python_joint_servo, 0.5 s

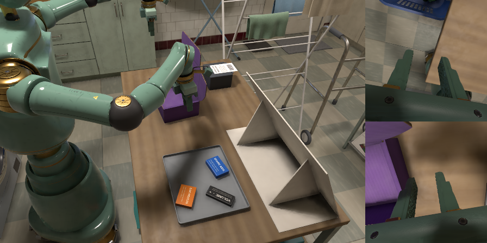R joints 93 37 -81 85 115 -110 81, 586 -213 112, 12 0 -99, 3 -100 0, 28. L joints 102 44 -81 76 133 -125 72, 581 315 181, 0 1 -100, -6 -100 -1, 38. Torso joints 283. Base. Camera 324 -924 726, 24 70 -68, 95 -32 0
right.servo_j([1.627, 0.644, -1.407, 1.485, 2.009, -1.920, 1.416])
right.gripper.move(0.028)
left.servo_j([1.783, 0.771, -1.417, 1.326, 2.320, -2.189, 1.264])
left.gripper.move(0.038)
torso.move(0.283)
base.move(0.000, 0.000, 0.000)

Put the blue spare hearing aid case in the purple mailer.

right.servo_j([1.626, 0.783, -1.390, 1.393, 2.003, -1.935, 1.554])
right.gripper.move(0.063)
left.servo_j([1.786, 0.771, -1.417, 1.326, 2.323, -2.192, 1.266])
torso.move(0.282)
